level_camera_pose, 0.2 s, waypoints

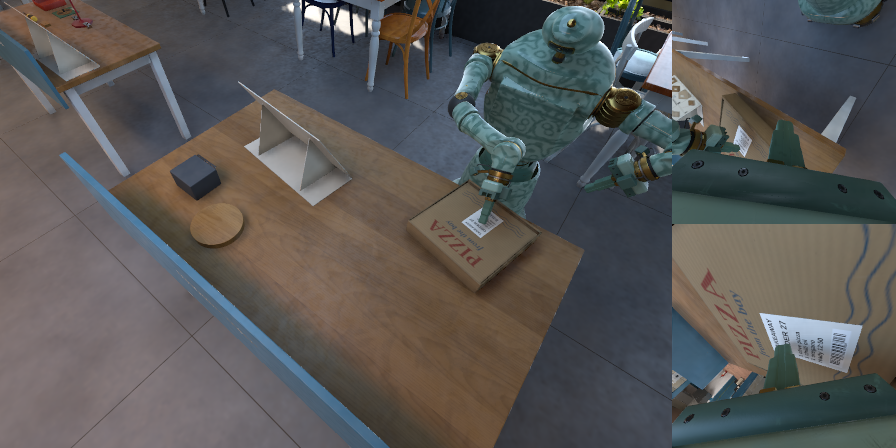R 459 847 648, -23 78 -58, 65 57 50, 0. L 779 777 717, -52 81 25, 63 57 -53, 0. Base. Camera 924, 0 80 60, 100 0 0
R615712412477578442565557550000 L695694429448581525563557447000 B500500500

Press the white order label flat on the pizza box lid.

R612714410477578441565557550000
